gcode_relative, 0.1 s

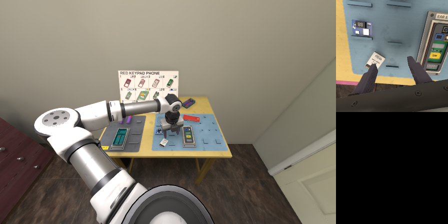R 632 -20 61, 0 0 -100, 31 -95 0, 64. Base. Head 0 43. Camera 253 0 587, 73 0 -68, 0 -100 0

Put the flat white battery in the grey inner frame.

G91 G1 X-5.7 Y10.3 Z-5.6 A0.0 B-0.1 C9.8 S63.7
